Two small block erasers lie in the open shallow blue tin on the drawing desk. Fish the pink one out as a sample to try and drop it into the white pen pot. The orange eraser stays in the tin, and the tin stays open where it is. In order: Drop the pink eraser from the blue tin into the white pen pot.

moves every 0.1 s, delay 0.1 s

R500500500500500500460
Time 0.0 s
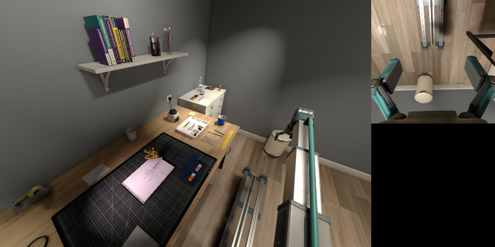C536 R669652402500600500417500556096e656599382

R494501499500500500460
R483501498500500500460
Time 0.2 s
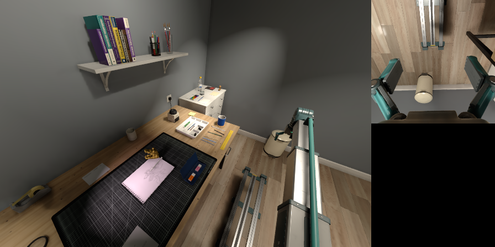C536 R668652402500600500417500556085e655599381

R467503497500500500460
R452503496500500500460
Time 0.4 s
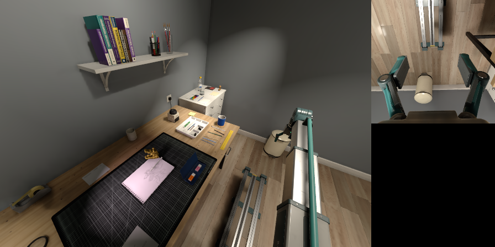C536 R663653401500600500417500556057e651599381

R440505495500500500469
R434505494
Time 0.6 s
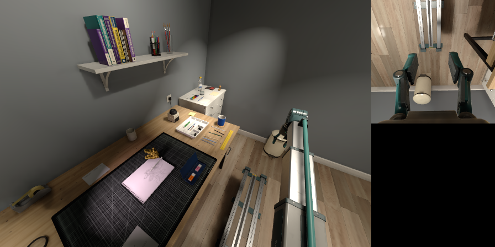C536 R655653401500600500417500556035e643600380

R432505493
R432505493
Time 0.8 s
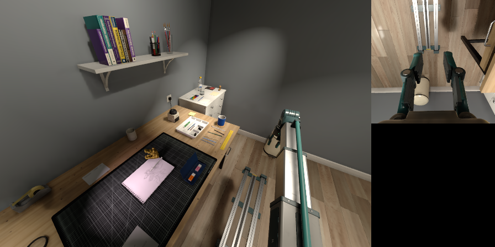C536 R644654400500600500417500556034e632601378

R431505493
R431505494
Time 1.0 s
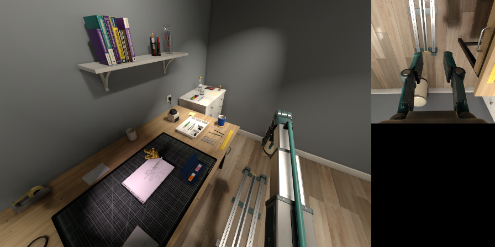C536 R633655398500600500417500556034e622602376

R431505494
R431505494
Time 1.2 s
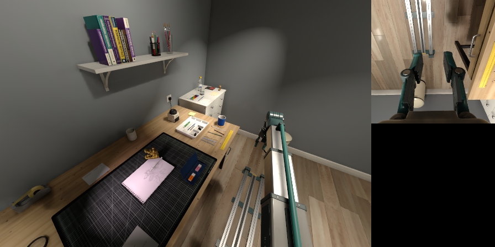C536 R621656397500600500417500556034e612603374

R431505493
R431505493
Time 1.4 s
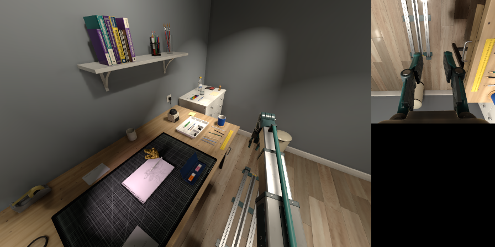C536 R607657396500600500417500556034e601604373

R432506493
R432506494
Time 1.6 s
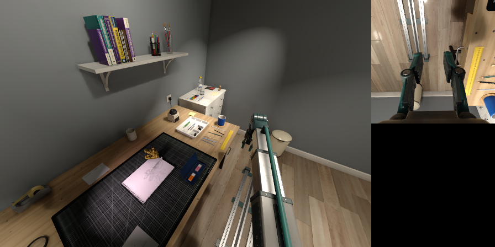C536 R595658394500600500417500556034e591605371

R432506494
R431505494
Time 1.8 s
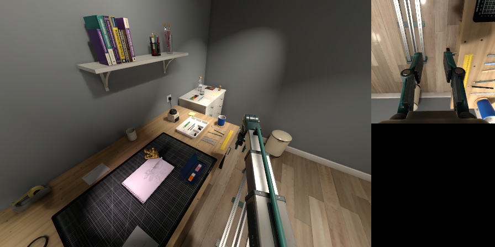C536 R587659394500600500417500556034e581606370

R431505493
R431505493
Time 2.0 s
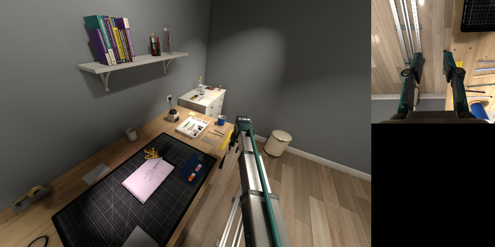C536 R572660392500600500417500556034e571606368

R431506493
R432507494
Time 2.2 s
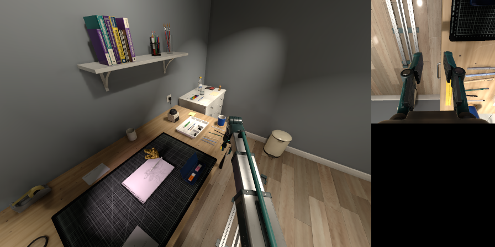C536 R561661391500600500417500556034e561607367

R432509494
R433512494
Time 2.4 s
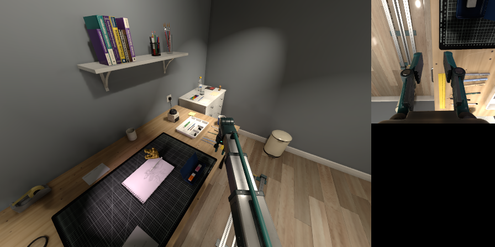C536 R552662390501600500417500556034e552608366

R434517493
R437522494
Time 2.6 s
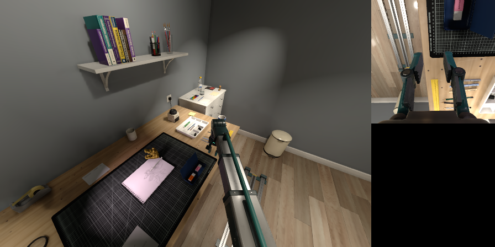C536 R541664389501600500417501556034e542610364

R446527495
R458531496
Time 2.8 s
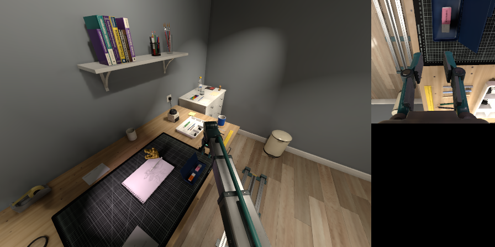C536 R531668388501600500417501556034e534614364

R472530497
R484526498
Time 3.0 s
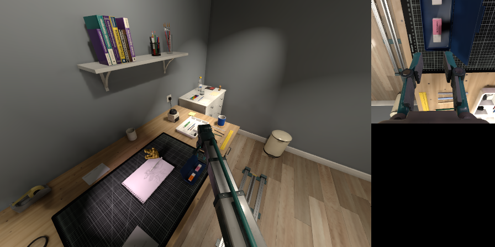C536 R525674387500600500417501556034e529619363

R493518499
R498510500
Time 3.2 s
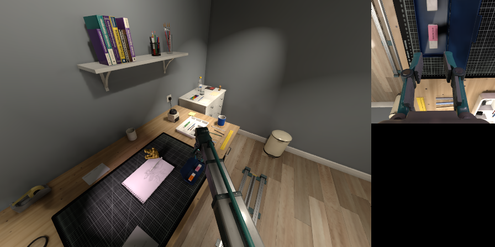C536 R524678387500600500417500556034e527622363

hold
hold
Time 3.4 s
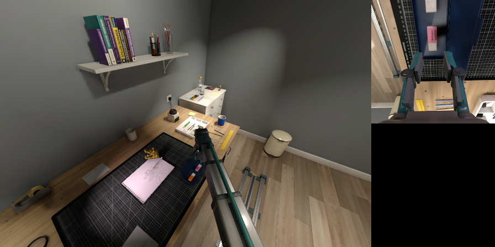C536 R524678387500600500417500556034e527623363

hold
R501508500
R501518500
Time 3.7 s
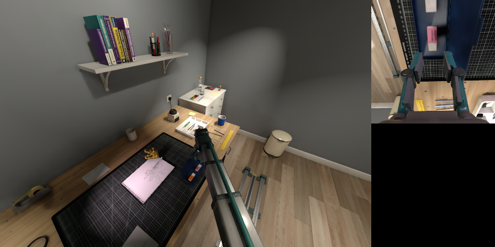C536 R524678387500600500417500556034e528623363

R502531500
R502538501501501500500
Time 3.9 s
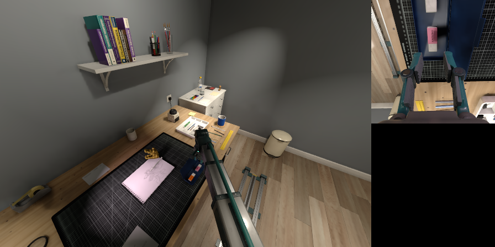C536 R524682387500600500417500556034e528627363

R502539500
R501536500
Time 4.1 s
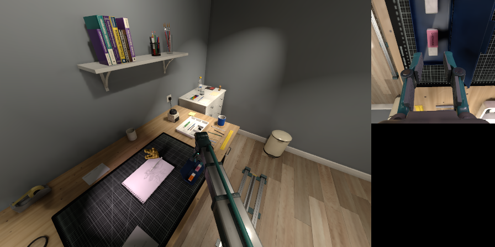C536 R524688387500600500417500556034e528633363

R500529500
R500523500
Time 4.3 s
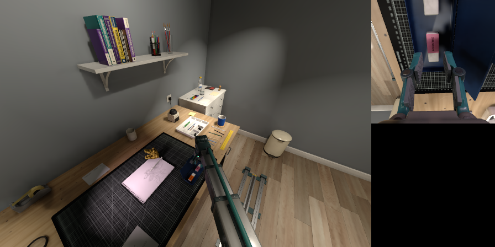C536 R524694387500600501418500557034e528637362

R500518500
R500515500
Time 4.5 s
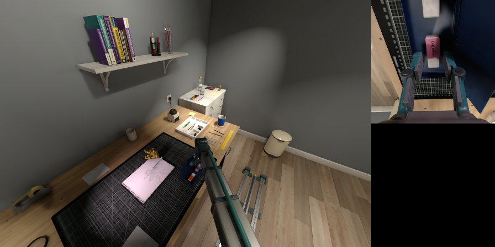C536 R524698387500600501418500557034e528640362

R500510500
hold
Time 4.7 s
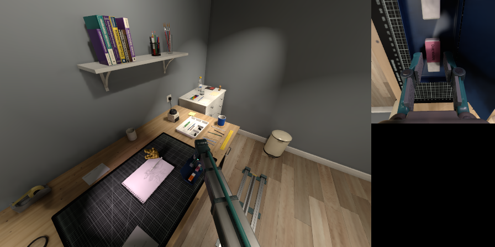C536 R524701387500600501418500557034e528642362

hold
R500500500500500500482
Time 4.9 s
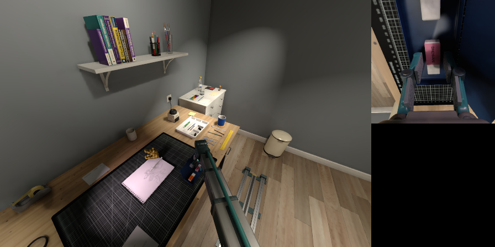C536 R524701387500600501418500557034e528642362

hold
R500501500
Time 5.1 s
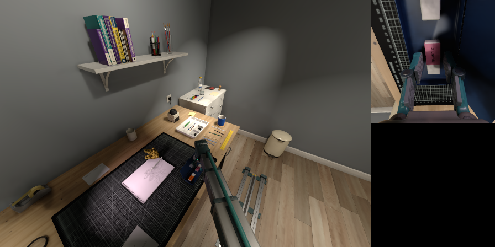C536 R524701387500600501418500557033e528642362

hold
hold
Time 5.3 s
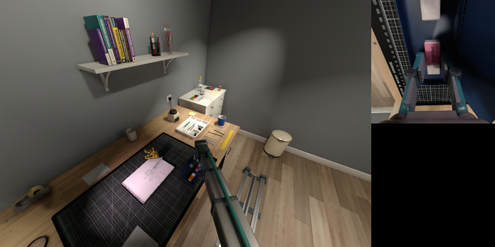C536 R524701387500600501418500557022e528642363

hold
R500501500500500500492
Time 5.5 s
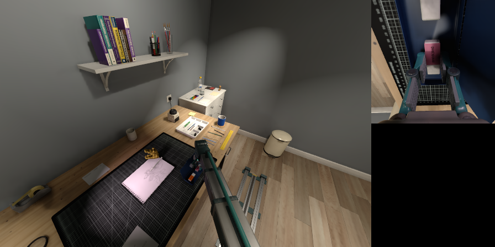C536 R524701387500600501418500557021e528642363

hold
hold
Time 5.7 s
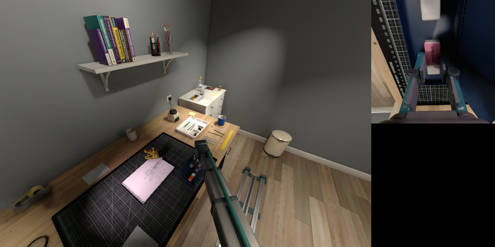C536 R524701387500600501418500557021e528642363

R500491500
R500480500
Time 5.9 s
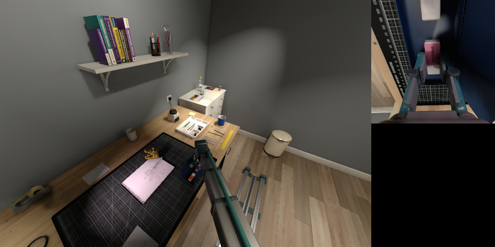C536 R524701387500600501418500557021e528642363

R500463500
R499450501
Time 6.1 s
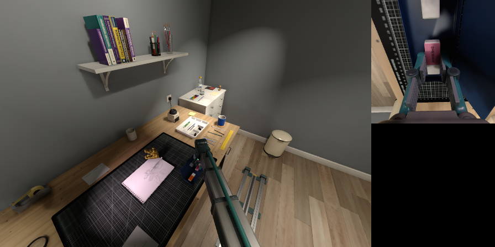C536 R524694387500600501418500557021e528637362

R495440505500498500500
R490435510501496500500
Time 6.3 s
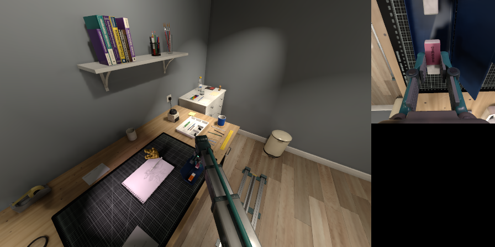C536 R524686388500600501418499557021e528629363

R481438520503491499500
R473445529506487499500
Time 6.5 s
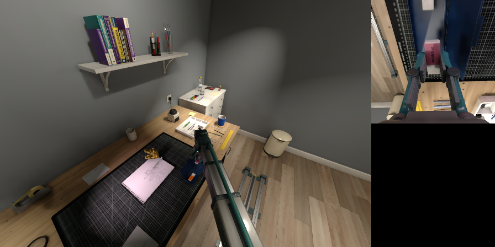C536 R520673391500600503414499552021e526620365

R463458539507484499500
R457469545508484499500
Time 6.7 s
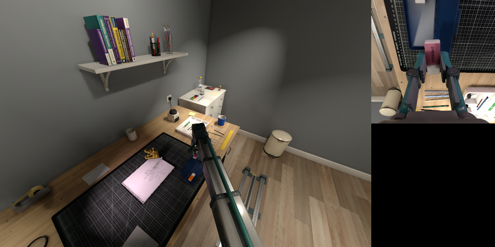C536 R514666398500600507410497543021e521613368

R453482550508484499500
R451490552508483499500
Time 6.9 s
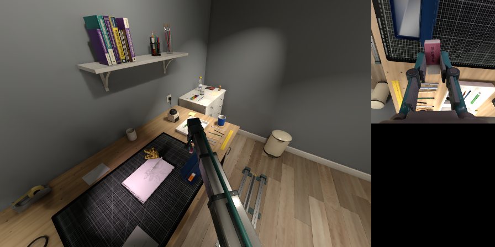C536 R508663404500599510407496537021e514610374

R450496553508483500500
R449498552508483500500
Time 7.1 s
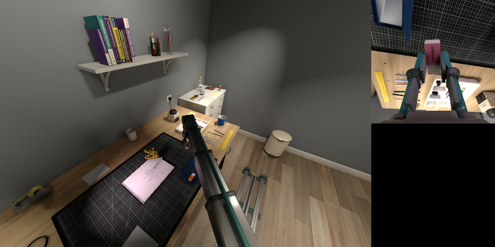C536 R498662415499599516403495525021e507609381

R450498552508483500500
R450498552508483499500
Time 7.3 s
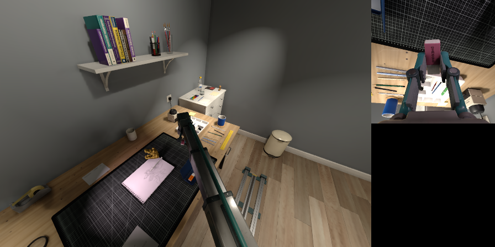C536 R489662423498598520401495515021e500609387

R450498552508483499500
R450498552508484499500
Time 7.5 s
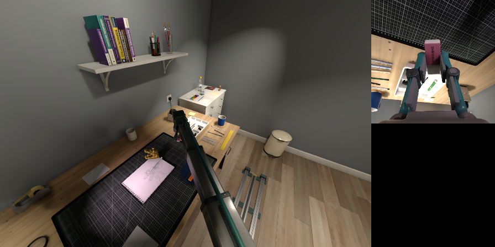C536 R483662430497597523400495508021e493609394

R450498552508484500500
R450497552507483500500
